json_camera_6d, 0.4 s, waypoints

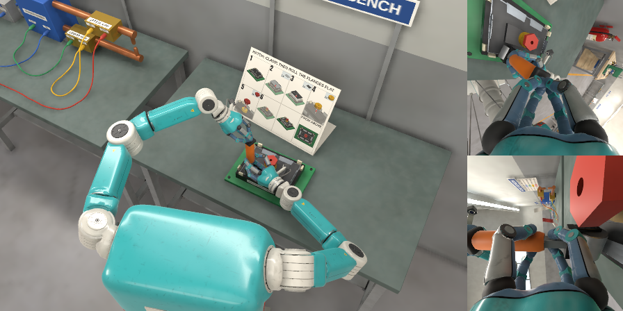R 64 20 1666, -65 -62 45, -55 79 29, 27, tips 0 -27 122, 15 0 122, 0 14 121, -27 0 121. L 53 -63 1561, 66 55 51, 61 -79 4, 0, tips 0 5 124, 5 0 123, 0 -5 122, -6 0 124. Base. Camera 1522, -4 -57 -82
{"right": {"position": [0.064, 0.020, 1.666], "rotation": [0.530, 0.055, 0.846, -0.546, 0.786, 0.291], "gripper": 0.027, "thumb": [0.000, -0.027, 0.122], "index": [0.015, 0.000, 0.122], "middle": [0.000, 0.014, 0.121], "ring": [-0.027, 0.000, 0.121]}, "left": {"position": [0.053, -0.063, 1.561], "rotation": [-0.426, -0.286, 0.858, 0.614, -0.788, 0.042], "gripper": 0.000, "thumb": [0.000, 0.005, 0.124], "index": [0.005, 0.000, 0.123], "middle": [0.000, -0.005, 0.122], "ring": [-0.006, 0.000, 0.124]}, "base": [0.000, 0.000, 0.000]}

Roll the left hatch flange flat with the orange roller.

{"right": {"position": [0.050, 0.001, 1.648], "rotation": [0.600, 0.042, 0.799, -0.537, 0.761, 0.363], "gripper": 0.012, "thumb": [0.000, -0.004, 0.111], "index": [-0.016, 0.001, 0.099], "middle": [0.000, -0.015, 0.101], "ring": [0.002, 0.001, 0.106]}, "left": {"position": [0.032, -0.094, 1.530], "rotation": [-0.547, -0.234, 0.804, 0.536, -0.836, 0.121], "gripper": 0.000, "thumb": [0.000, -0.021, 0.104], "index": [-0.027, 0.000, 0.095], "middle": [0.000, 0.025, 0.095], "ring": [0.030, 0.000, 0.092]}, "base": [0.000, 0.000, 0.000]}
